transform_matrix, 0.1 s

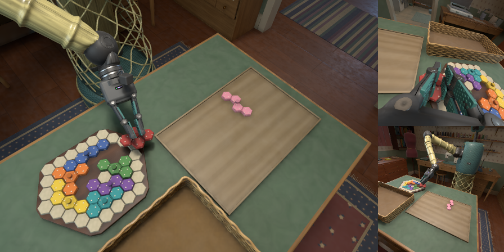R 828 -441 108, 80 -28 -53, -32 -95 1, 13. Camera 1124 -614 676, -31 43 -85, 74 67 7
matrix: 0.502 -0.323 0.803 0.828 -0.166 -0.946 -0.277 -0.441 0.849 0.006 -0.528 0.108; gripper: 0.013

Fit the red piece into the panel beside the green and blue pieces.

matrix: 0.490 -0.380 0.785 0.810 -0.197 -0.925 -0.325 -0.479 0.849 0.005 -0.528 0.103; gripper: 0.009
